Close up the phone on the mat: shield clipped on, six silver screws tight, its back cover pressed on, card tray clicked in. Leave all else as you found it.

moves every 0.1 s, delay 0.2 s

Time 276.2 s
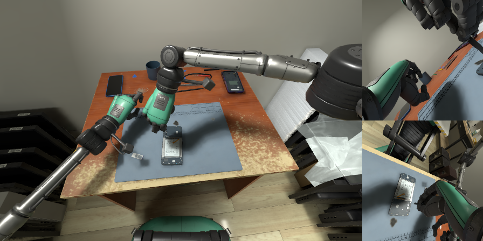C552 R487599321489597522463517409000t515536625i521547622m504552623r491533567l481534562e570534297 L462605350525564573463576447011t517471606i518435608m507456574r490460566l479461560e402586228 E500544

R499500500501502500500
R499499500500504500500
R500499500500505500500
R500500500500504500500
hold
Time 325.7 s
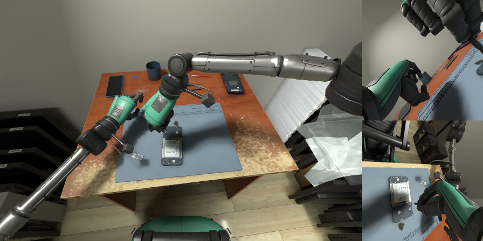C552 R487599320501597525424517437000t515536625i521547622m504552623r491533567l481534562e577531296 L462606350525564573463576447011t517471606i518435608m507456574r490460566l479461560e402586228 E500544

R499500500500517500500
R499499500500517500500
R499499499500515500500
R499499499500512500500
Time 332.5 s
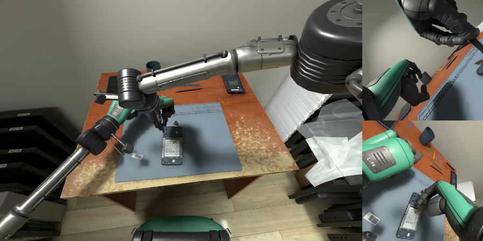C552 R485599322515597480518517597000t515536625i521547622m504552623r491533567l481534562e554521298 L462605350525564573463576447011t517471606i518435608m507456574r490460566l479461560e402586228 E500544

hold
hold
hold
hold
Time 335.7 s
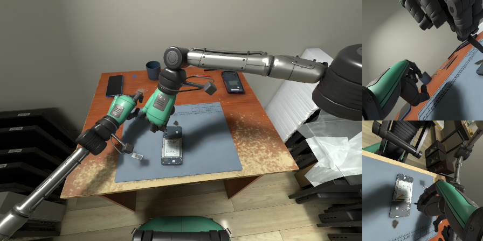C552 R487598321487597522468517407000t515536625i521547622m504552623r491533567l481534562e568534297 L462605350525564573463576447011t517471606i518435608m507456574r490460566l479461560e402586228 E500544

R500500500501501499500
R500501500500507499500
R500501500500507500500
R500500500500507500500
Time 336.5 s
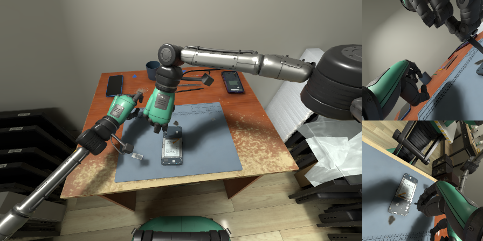C552 R487598321487597521475517405000t515536625i521547622m504552623r491533567l481534562e568535297 L462605350525564573463576447011t517471606i518435608m507456574r490460566l479461560e402586228 E500544

R500500500500502500500
R500500500500504500500
R500500499500506500500
R500500499500507500500e504497500
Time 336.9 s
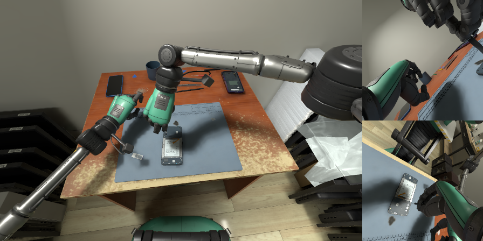C552 R487599321487597521473517405000t515536625i521547622m504552623r491533567l481534562e569535297 L462605350525564573463576447011t517471606i518435608m507456574r490460566l479461560e402586228 E500544

R499501499500508500500
R500501500500510500500
R499501499500513500500
R499500499500516500500
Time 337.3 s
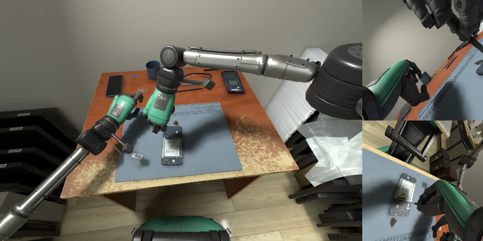C552 R487599321490597523461517409000t515536625i521547622m504552623r491533567l481534562e570534297 L462605350525564573463576447011t517471606i518435608m507456574r490460566l479461560e402586228 E500544

R499500499500517500500
R499500499500517501500e510495498
R499500499500517500500
R499499499500517500500
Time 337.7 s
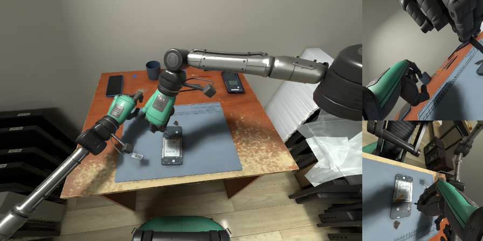C552 R487599320495597525442517421000t515536625i521547622m504552623r491533567l481534562e574533296 L462605350525564573463576447011t517471606i518435608m507456574r490460566l479461560e402586228 E500544

R499500499500517500500
R499500500500517501500
R499500500500517500500
R499500499500517500500
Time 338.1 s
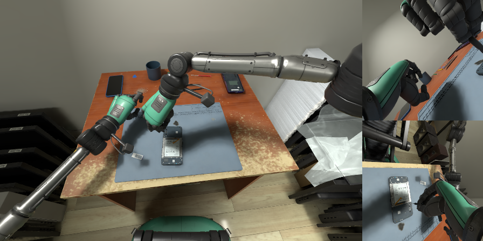C552 R487599320501597525426517435000t515536625i521547622m504552623r491533567l481534562e577532295 L462605350525564573463576447011t517471606i518435608m507456574r490460566l479461560e402586228 E500544

R499500499500517500500e505491499
R499499500500517500500
R499500500500515500500
R499500500500512500500
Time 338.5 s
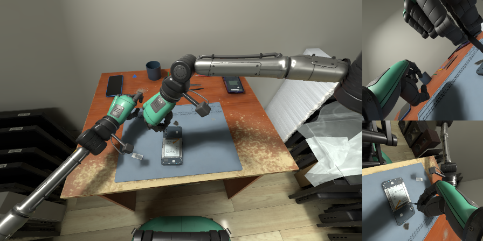C552 R487599320506597524413517454000t515536625i521547622m504552623r491533567l481534562e579529295 L462605350525564573463576447011t517471606i518435608m507456574r490460566l479461560e402586228 E500544

R499500500
hold
hold
hold
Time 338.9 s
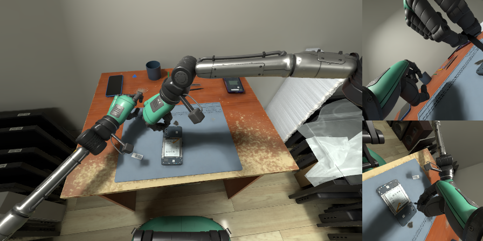C552 R486599320510597523407517466000t515536625i521547622m504552623r491533567l481534562e580528295 L462605350525564573463576447011t517471606i518435608m507456574r490460566l479461560e402586228 E500544

hold
hold
hold
hold
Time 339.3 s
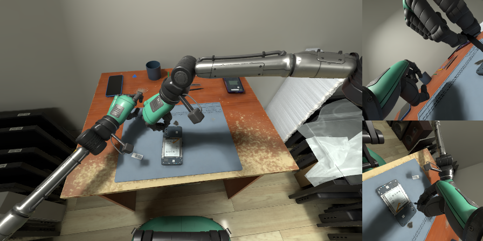C552 R486599320510597523408517466000t515536625i521547622m504552623r491533567l481534562e580528295 L462605350525564573463576447011t517471606i518435608m507456574r490460566l479461560e402586228 E500544

R500499500500501500500
hold
R500498500500501500500
R501498500500498500500
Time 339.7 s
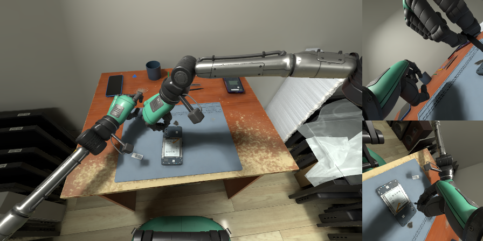C552 R486599320510597523407517467000t515536625i521547622m504552623r491533567l481534562e580527295 L462605350525564573463576447011t517471606i518435608m507456574r490460566l479461560e402586228 E500544

R501497500500492500500
R501498500500484500500
R501499500500475500500
R503500500500465500500e491510502
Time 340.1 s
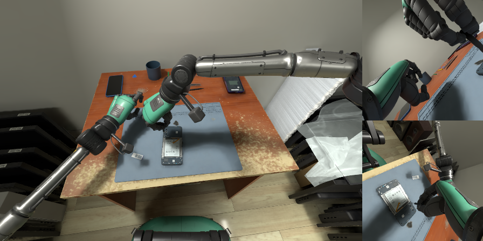C552 R487598320508597524410517461000t515536625i521547622m504552623r491533567l481534562e579529295 L462605350525564573463576447011t517471606i518435608m507456574r490460566l479461560e402586228 E500544

R503500501500458500500
R503500502500454500500
R502500502500454500500e474507505
R502500502500460500500
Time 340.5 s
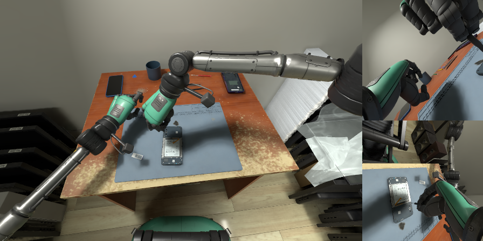C552 R487598321494597524446517418000t515536625i521547622m504552623r491533567l481534562e574533296 L462605350525564573463576447011t517471606i518435608m507456574r490460566l479461560e402586228 E500544

R502500501500469500500
R501500500
R500500500501497500500
R500500500501505500500
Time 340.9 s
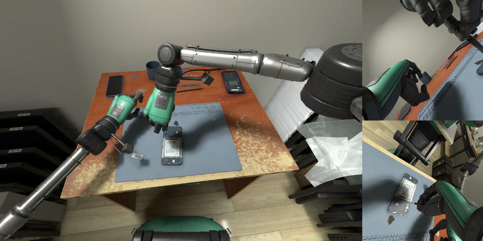C552 R488598321484597519485517403000t515536625i521547622m504552623r491533567l481534562e566535297 L462605350525564573463576447011t517471606i518435608m507456574r490460566l479461560e402586228 E500544

R500500500500508500500
R500500500500508500500
R499500499500506500500e504497500
R500500499500504500500
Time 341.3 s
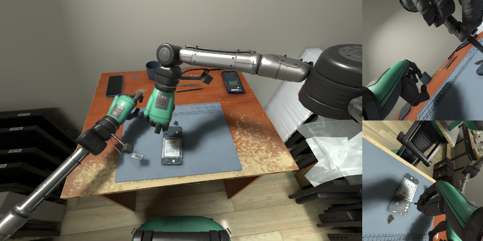C552 R487598321486597521479517404000t515536625i521547622m504552623r491533567l481534562e568535297 L462605350525564573463576447011t517471606i518435608m507456574r490460566l479461560e402586228 E500544

R500500500
hold
hold
hold
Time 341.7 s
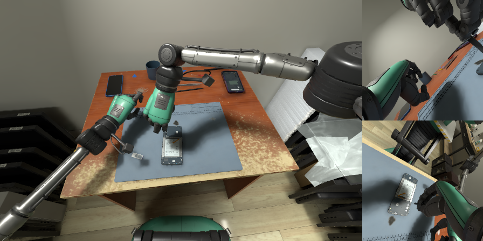C553 R488598321487597521474517405000t515536625i521547622m504552623r491533567l481534562e568534297 L462605350525564573463576447011t517471606i518435608m507456574r490460566l479461560e402586228 E500544

R500500500500501500500
R499500500500502500500
R500500500500503500500
R500501499
hold
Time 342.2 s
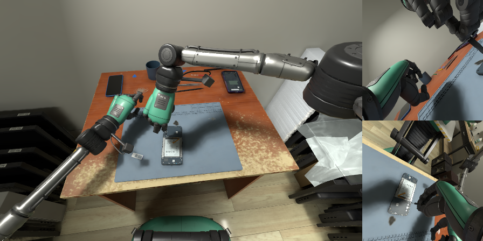C553 R487598321487597521472517406000t515536625i521547622m504552623r491533567l481534562e568534297 L462605350525564573463576447011t517471606i518435608m507456574r490460566l479461560e402586228 E500544

hold
R500500500
hold
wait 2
R500500499500501500500
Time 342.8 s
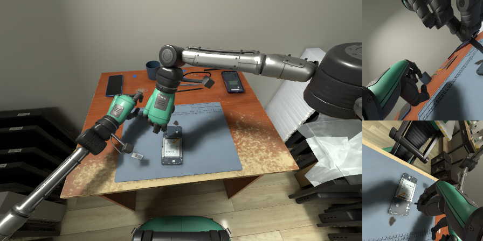C553 R487599321487597522471517406000t515536625i521547622m504552623r491533567l481534562e569534297 L462605350525564573463576447011t517471606i518435608m507456574r490460566l479461560e402586228 E500544

R500501499500502500500
R501501500500504500500
R501501500500507500500
R500500500500510500500
R499500499500513500500
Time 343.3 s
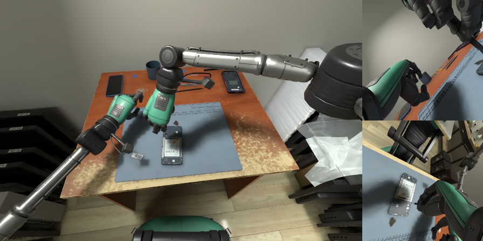C552 R488599321489597522466517408000t515536625i521547622m504552623r491533567l481534562e570534297 L462605350525564573463576447011t517471606i518435608m507456574r490460566l479461560e402586228 E500544

R499500499500515500500
R499501499500517500500e509495498
R499500499500517500500
R499500499500517500500
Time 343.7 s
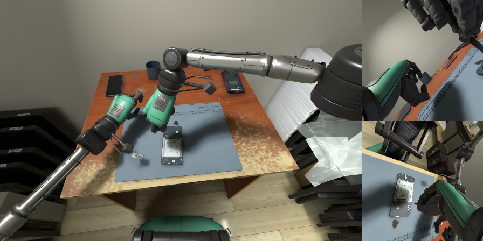C552 R487599321493597524451517415000t515536625i521547622m504552623r491533567l481534562e573534296 L462605350525564573463576447011t517471606i518435608m507456574r490460566l479461560e402586228 E500544

R499501499500517500500
R498500499500517500500
R499500500500517500500
R499500500500517500500
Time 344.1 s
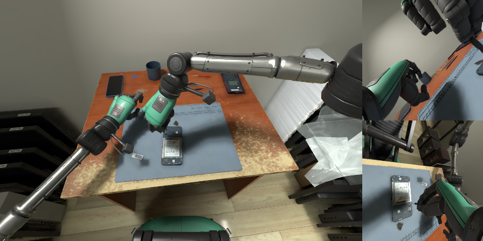C552 R487599320499597525432518429000t515536625i521547622m504551623r491533567l481534562e576532296 L462605350525564573463576447011t517471606i518435608m507456574r490460566l479461560e402586228 E500544

R499500500500517501500e506492499
R499500500500515500500
R499500500500512500500
hold
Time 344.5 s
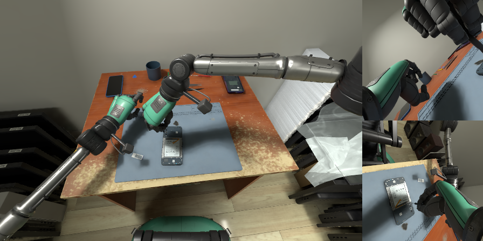C552 R487599320505597524416517449000t515536625i521547622m504552623r491533567l481534562e579530295 L462606350525564573463576447011t517471606i518435608m507456574r490460566l479461560e402586228 E500544

hold
hold
R500500500500505500500
R499500500500510500500
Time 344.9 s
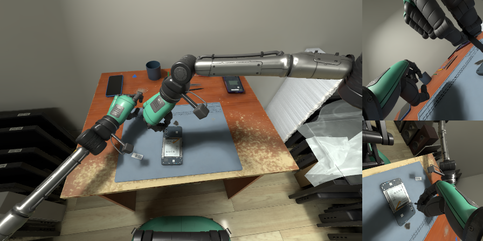C552 R487599320507597524413517454000t515536625i521547622m504552623r491533567l481534562e579529295 L462605350525564573463576447011t517471606i518435608m507456574r490460566l479461560e402586228 E500544

R499500500500515500500
R499500500500517500500
R499500500500519500500
R498500500500519500500
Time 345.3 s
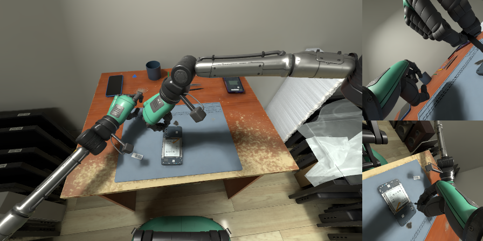C552 R486599320510597523407518467000t515536625i521547622m504552623r491533567l481534562e580527295 L462605350525564573463576447011t517471606i518435608m507456574r490460566l479461560e402586228 E500544

R498500500500520500500e498488500
R499500501500520500500
R499500500500520500500
R499500500500519500500
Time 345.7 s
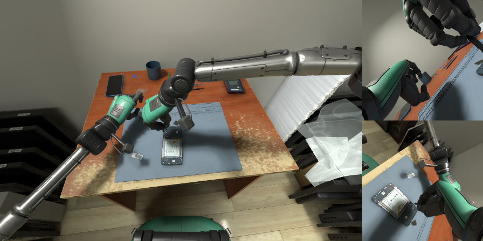C552 R486599320516597519402518494000t515536625i521547622m504552623r491533567l481534562e579523295 L462605350525564573463576447011t517471606i518435608m507456574r490460566l479461560e402586228 E500544

R498500500500519500500
R498500501500520500500
R499500501500520500500e492496502
R499500501500520500500
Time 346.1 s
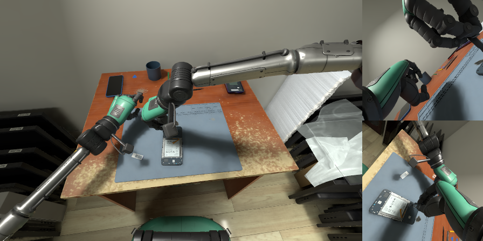C552 R486599320521597514404518520000t515536625i521547622m504552623r491533567l481534562e577521295 L462606350525564573463576447011t517471606i518435608m507456574r490460566l479461560e402586228 E500544

R499500501500520500500
R499500501500520500500
R499501501500519500500
R499500501500519500500e491499502
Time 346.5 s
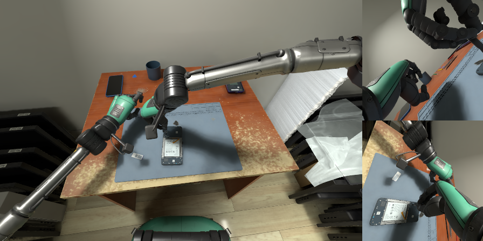C552 R485599320524597508413518546000t515536625i521547622m504552623r491533567l481534562e575520296 L462605350525564573463576447011t517471606i518435608m507456574r490460566l479461560e402586228 E500544

R499500501500519500500
R499500501500519500500
R499501501500517500500
R500500501500513500500
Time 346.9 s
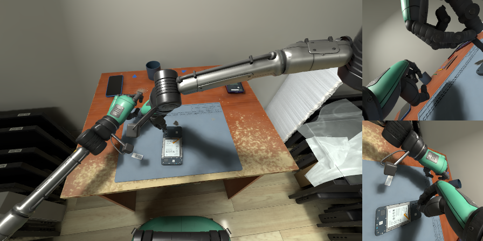C552 R485599321525597501430518570000t515536625i521547622m504552623r491533567l481534562e571521297 L462605350525564573463576447011t517471606i518435608m507456574r490460566l479461560e402586228 E500544

R500500501500507500500
hold
hold
R500500499500500500500
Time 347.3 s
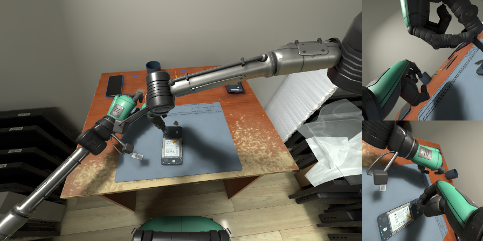C552 R485599321525597498439517578000t515536625i521547622m504552623r491533567l481534562e569521297 L462605350525564573463576447011t517471606i518435608m507456574r490460566l479461560e402586228 E500544

hold
hold
hold
R501499501500501500500
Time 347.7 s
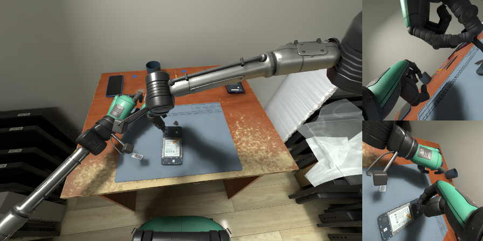C552 R485599321525597498440517578000t515536625i521547622m504552623r491533567l481534562e569521297 L462605350525564573463576447011t517471606i518435608m507456574r490460566l479461560e402586228 E500544

R501498501
R501497501500498500500
R500497500500492500500
R501498499500482500500e509495498
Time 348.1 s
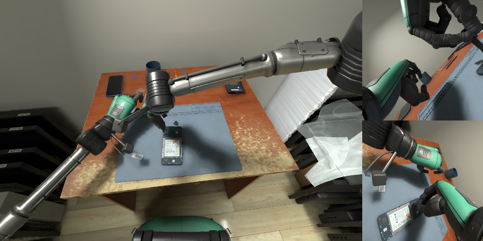C552 R485599321525597498439518578000t515536625i521547622m504552623r491533567l481534562e569521297 L462605350525564573463576447011t517471606i518435608m507456574r490460566l479461560e402586228 E500544

R501499498500472500500
R502499497500461500500
R502499497500453500500e519500495
R503499497500449501500
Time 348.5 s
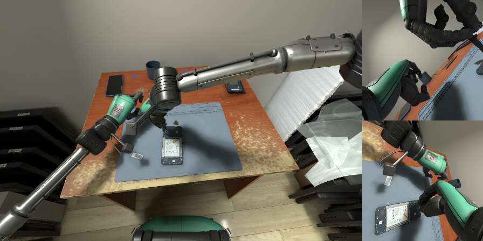C553 R486598320525597506416518551000t515536625i521547622m504552623r491533567l481534562e574520296 L462605350525564573463576447011t517471606i518435608m507456574r490460566l479461560e402586228 E500544

R503500498500450501500
R503501499500451501500
R503500500500451500500
R503500500500450500500e495521502
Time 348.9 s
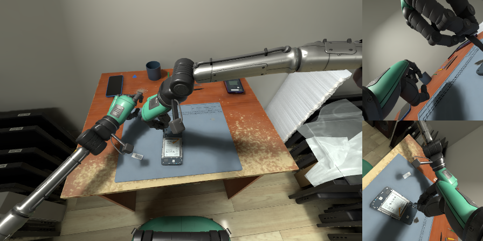C552 R486598320515597520403518486000t515536625i521547622m504552623r491533567l481534562e579524295 L462605350525564573463576447011t517471606i518435608m507456574r490460566l479461560e402586228 E500544

R503500500500448500500
R503500501500446500500
R503500501500446500500e474511505
R503500502500451501500
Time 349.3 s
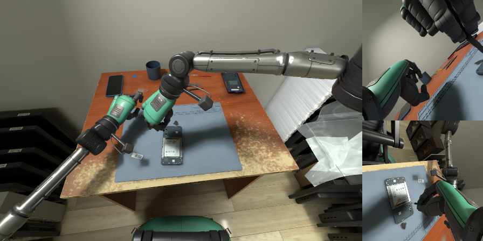C552 R487598321498597525435517426000t515536625i521547622m504552623r491533567l481534562e575532296 L462605350525564573463576447011t517471606i518435608m507456574r490460566l479461560e402586228 E500544

R502499502501459500500
R501500501501474500500
R501501500500491499500
R501502500500503500500
